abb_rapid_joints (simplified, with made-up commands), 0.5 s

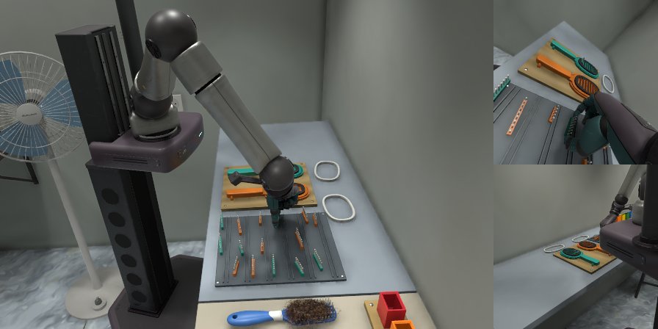R joints 46 54 24 98 14 52 -132, 437 -97 28, -1 0 -100, -8 100 0, 26, tips 15 19 124, 15 76 126, 6 43 74, -9 40 66, -21 40 59. Torso joints 688. Base. Camera 604 -876 647, -26 83 -49, 96 27 -6
MoveAbsJ [46.0,54.1,24.4,98.1,14.1,52.3,-132.5], v10, fine, tool0;
g_MoveTo 25.8;
Set_thumb [14.9,18.8,124.2];
Set_index [15.2,75.8,125.7];
Set_middle [6.3,43.3,74.1];
Set_ring [-9.5,40.4,65.7];
Set_little [-20.9,39.6,59.2];
Set_torso [687.6];
Set_base [0.0,0.0,0.0];

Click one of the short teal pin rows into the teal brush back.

MoveAbsJ [46.0,54.5,24.4,98.1,14.0,51.9,-132.7], v10, fine, tool0;
g_MoveTo 17.0;
Set_thumb [15.0,23.6,124.2];
Set_index [15.3,69.9,125.4];
Set_middle [6.3,43.4,73.6];
Set_ring [-10.5,40.4,65.7];
Set_little [-20.9,38.6,59.2];
Set_base [0.0,0.1,0.0];
